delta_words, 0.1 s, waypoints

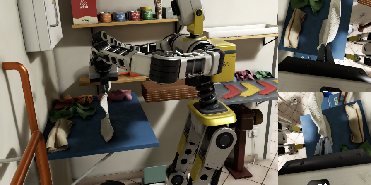R -189 349 1308, 8 86 -50, -99 0 -16, 6. L -160 350 1115, -8 86 50, 99 0 15, 4. Base. Camera 588, -2 31 95, 100 5 0

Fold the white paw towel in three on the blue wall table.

R right 40 down 40 away 10 tipaway 1 cw 1 open 1 L right 40 down 40 tipaway 0 close 2
